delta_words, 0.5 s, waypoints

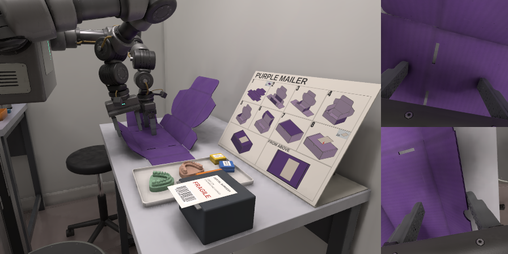R -224 276 855, 16 98 10, -90 19 -38, 66. L -173 314 1001, 8 100 4, 40 0 -92, 110. Base. Camera 330, 0 29 96, 100 0 0

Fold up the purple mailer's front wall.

R right 45 up 30 away 17 tipaway 9 cw 1 tipright 2 close 1 L down 8 tipaway 1 tipleft 1 open 1 B500500500
